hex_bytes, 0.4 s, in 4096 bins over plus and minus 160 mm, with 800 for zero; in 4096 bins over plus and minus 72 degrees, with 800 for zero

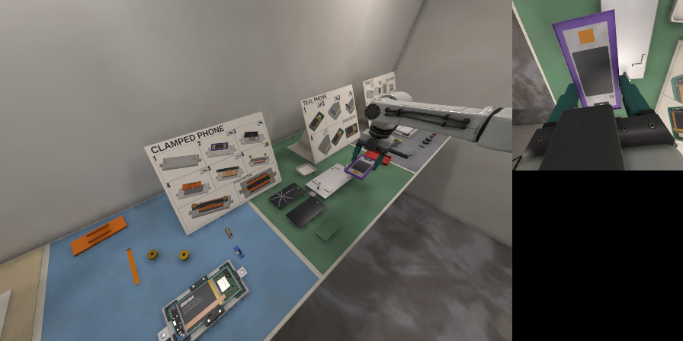R 428 432 558, 0 100 0, -69 0 72, 70. Base. Head -44 40. Camera 539, 0 65 76, 100 0 0

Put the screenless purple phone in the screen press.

8008008008008008005A8B2AB257AA800800
